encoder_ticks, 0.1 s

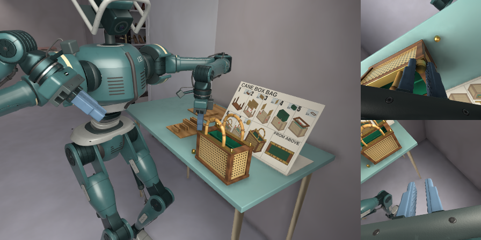R joints 5 78 35 133 -71 82 0, 352 -276 1119, 50 50 -71, 71 -70 1, 17. L joints 91 48 -89 126 -88 91 -75, 355 156 937, 0 0 -100, -46 89 0, 18. Torso joints 360. Base. Camera 809 -547 1321, -57 72 -40, 78 63 2
2100,2931,2444,3556,1237,2986,2044,17,3081,2592,1040,3476,1044,3086,1200,18,360,0,0,2048

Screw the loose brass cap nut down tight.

2103,2937,2444,3553,1242,2984,2045,17,3093,2590,1033,3474,1053,3085,858,14,357,0,0,2048
